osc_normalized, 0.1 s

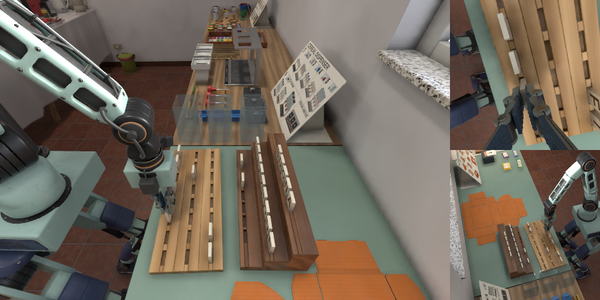R 343 12 79, 0 0 -100, 100 7 0, 7. Base. Camera 518 -292 580, -3 72 -69, 100 3 -2

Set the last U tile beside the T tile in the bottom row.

[0.103, 0.053, 0.060, 0.000, 0.000, 0.000, 1.00, 0.000, 0.000, 0.000]
